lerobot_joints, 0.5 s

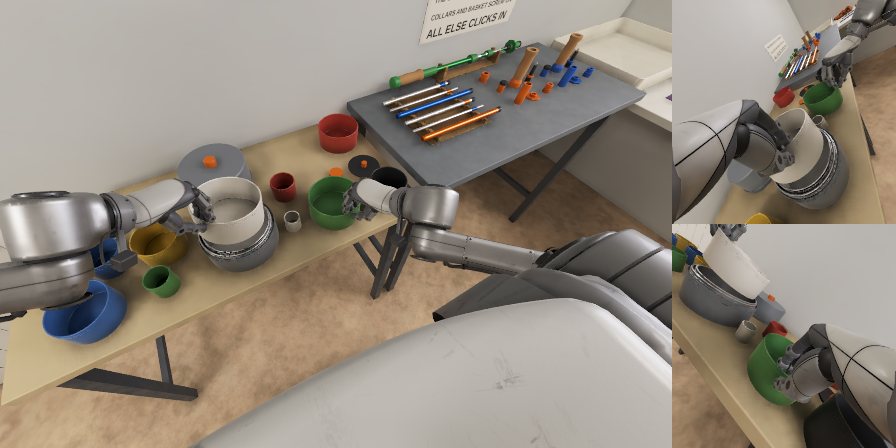R joints -10 55 -28 134 6 -39 40, 477 -274 59, 34 14 -93, 85 36 37, 0, tips 17 41 133, 25 58 135, 6 56 134, -12 58 131. L joints 75 63 -97 132 21 -29 65, 525 48 168, 12 -19 -97, -51 83 -23, 0, tips 17 -42 134, 25 -58 135, 6 -56 134, -11 -59 131. Torso joints 738. Base. Camera 117 -35 625, 50 -27 -82, -47 -88 0
{"right_j1.pos": -10.4, "right_j2.pos": 55.3, "right_j3.pos": -27.9, "right_j4.pos": 134.0, "right_j5.pos": 6.0, "right_j6.pos": -38.6, "right_j7.pos": 40.0, "right_grip.pos": 0, "right_thumb_x.pos": 17.1, "right_thumb_y.pos": 41.4, "right_thumb_z.pos": 133.2, "right_index_x.pos": 25.4, "right_index_y.pos": 57.7, "right_index_z.pos": 135.4, "right_middle_x.pos": 5.7, "right_middle_y.pos": 55.6, "right_middle_z.pos": 133.8, "right_ring_x.pos": -11.6, "right_ring_y.pos": 58.2, "right_ring_z.pos": 131.2, "left_j1.pos": 74.7, "left_j2.pos": 63.2, "left_j3.pos": -97.4, "left_j4.pos": 131.6, "left_j5.pos": 21.2, "left_j6.pos": -29.3, "left_j7.pos": 64.6, "left_grip.pos": 0, "left_thumb_x.pos": 17.3, "left_thumb_y.pos": -42.4, "left_thumb_z.pos": 133.5, "left_index_x.pos": 24.9, "left_index_y.pos": -58.4, "left_index_z.pos": 135.4, "left_middle_x.pos": 5.7, "left_middle_y.pos": -56.3, "left_middle_z.pos": 134.2, "left_ring_x.pos": -11.1, "left_ring_y.pos": -58.7, "left_ring_z.pos": 131.3, "t1.pos": 737.6, "forward.pos": 0.0, "left.pos": 0.0, "turn_left.pos": 0.0}

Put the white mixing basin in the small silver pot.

{"right_j1.pos": -10.5, "right_j2.pos": 55.3, "right_j3.pos": -27.8, "right_j4.pos": 134.1, "right_j5.pos": 5.9, "right_j6.pos": -38.6, "right_j7.pos": 40.1, "right_grip.pos": 0, "right_thumb_x.pos": 15.1, "right_thumb_y.pos": 58.7, "right_thumb_z.pos": 126.4, "right_index_x.pos": 22.7, "right_index_y.pos": 46.4, "right_index_z.pos": 130.2, "right_middle_x.pos": 5.6, "right_middle_y.pos": 51.9, "right_middle_z.pos": 131.9, "right_ring_x.pos": -11.5, "right_ring_y.pos": 54.3, "right_ring_z.pos": 129.8, "left_j1.pos": 63.5, "left_j2.pos": 61.5, "left_j3.pos": -92.5, "left_j4.pos": 128.1, "left_j5.pos": 11.3, "left_j6.pos": -27.3, "left_j7.pos": 65.0, "left_grip.pos": 0, "left_thumb_x.pos": 15.3, "left_thumb_y.pos": -59.5, "left_thumb_z.pos": 126.5, "left_index_x.pos": 22.7, "left_index_y.pos": -47.0, "left_index_z.pos": 130.6, "left_middle_x.pos": 5.6, "left_middle_y.pos": -52.8, "left_middle_z.pos": 132.5, "left_ring_x.pos": -10.8, "left_ring_y.pos": -55.4, "left_ring_z.pos": 130.3, "t1.pos": 737.6, "forward.pos": 0.0, "left.pos": -0.1, "turn_left.pos": 0.0}
